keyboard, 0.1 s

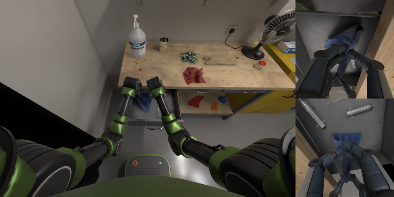R 33 741 489, -8 100 0, -19 -2 -98, 0, tips 0 -10 144, 12 3 147, -12 5 147. L -75 742 510, 8 100 4, 6 -5 100, 0, tips 0 14 143, 12 -3 146, -12 -1 147. Base. Head 0 58. Camera 1645, 0 85 53, 100 0 0

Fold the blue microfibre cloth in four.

R> d1 r1 w4 L> d1 r1 w4
